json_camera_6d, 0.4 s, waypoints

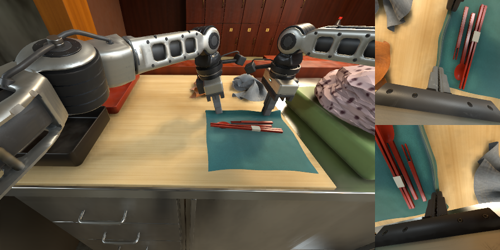R 255 -46 510, 0 74 67, 3 -67 74, 2. L 100 -52 512, 29 72 63, -3 67 -74, 2. Base. Head 0 40. Camera 315, 0 -77 -64
{"right": {"position": [0.255, -0.046, 0.510], "rotation": [-1.000, -0.018, 0.023, 0.029, -0.672, 0.740], "gripper": 0.002}, "left": {"position": [0.100, -0.052, 0.512], "rotation": [0.955, -0.197, -0.220, -0.033, 0.669, -0.743], "gripper": 0.002}, "base": [0.000, 0.000, 0.000], "head": [-0.001, 0.697]}

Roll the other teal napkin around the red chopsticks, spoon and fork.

{"right": {"position": [0.254, -0.052, 0.481], "rotation": [-1.000, -0.020, 0.021, 0.029, -0.757, 0.653], "gripper": 0.003}, "left": {"position": [0.099, -0.059, 0.482], "rotation": [0.956, -0.168, -0.242, -0.033, 0.756, -0.654], "gripper": 0.003}, "base": [0.000, 0.000, 0.000], "head": [0.000, 0.697]}
